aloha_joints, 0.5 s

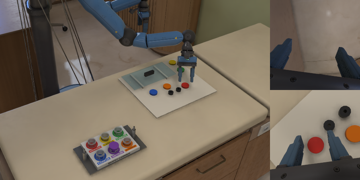R joints 25 37 67 -30 -98 -103, 557 -563 840, -15 -48 -86, -95 30 0, 52. L joints -18 22 93 0 -115 18, 530 68 815, 0 0 -100, 0 100 0, 94. Torso joints 598. Base. Camera -171 -1821 1925, 26 73 -63, 95 -30 4
[-0.319, 0.382, 1.623, -0.001, -2.004, 0.319, 1.00, 0.441, 0.644, 1.167, -0.528, -1.712, -1.806, 0.55, 0.598, 0.000, 0.000, 0.000]

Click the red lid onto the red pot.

[-0.319, 0.382, 1.622, 0.000, -2.004, 0.319, 1.00, 0.431, 0.653, 1.129, -0.524, -1.692, -1.780, 0.55, 0.598, 0.000, 0.000, 0.000]
